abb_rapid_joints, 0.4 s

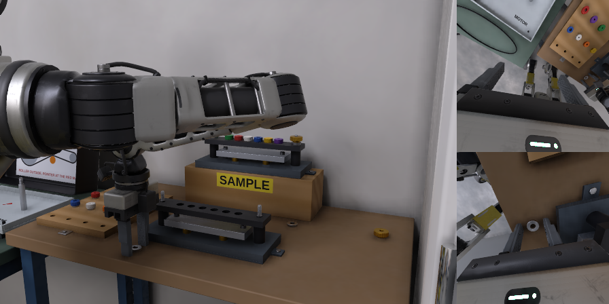R joints 91 53 -113 138 -107 75 17, 276 -174 -4, 0 0 -100, 94 -34 0, 42. L joints 121 46 -94 112 -63 98 -113, 367 168 244, 0 0 -100, 0 -100 0, 110. Torso joints 401. Base. Camera -471 -427 347, 97 9 -21, 9 -100 0
T_ROB_R: MoveAbsJ [91.0,53.2,-112.8,138.4,-106.6,75.2,16.9], vmax, fine, tool0;
T_ROB_R: g_MoveTo 41.9;
T_ROB_L: MoveAbsJ [120.9,46.0,-94.4,111.9,-63.3,98.4,-112.9], vmax, fine, tool0;
T_ROB_L: g_MoveTo 110.0;
Set_torso [401.1];
Set_base [0.0,0.0,0.0];

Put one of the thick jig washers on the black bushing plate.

T_ROB_R: g_MoveTo 12.8;
